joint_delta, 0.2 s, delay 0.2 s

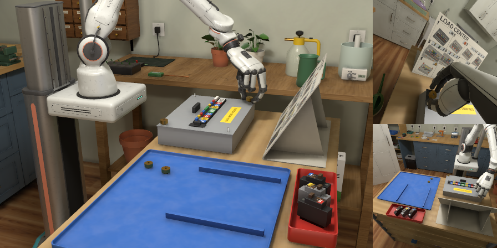R joints -24 20 113 -64 38 80, 631 167 94, -1 -1 -100, 93 -38 -1, 29, tips 22 42 177, 34 92 178, 9 92 178, -14 57 93, -30 56 84. Torso joints 578. Base. Camera 950 -1407 599, -32 87 -36, 94 34 -2

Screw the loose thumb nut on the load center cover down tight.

R549470544573326343488t499507500i500494500m500492500r500500500l500500501 B500500500
